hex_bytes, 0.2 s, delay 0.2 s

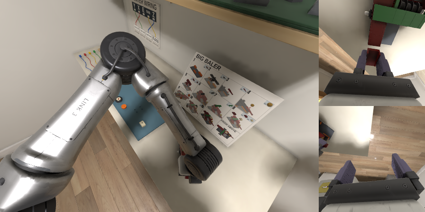R 351 285 -118, 0 100 0, 83 0 -55, 94. L 110 508 69, -1 100 -1, 100 1 -3, 27. Base. Head 34 54. Camera 603, 0 81 59, 100 0 0

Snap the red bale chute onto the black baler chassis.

800800800800800800000807803859800800800FFF800800800800800
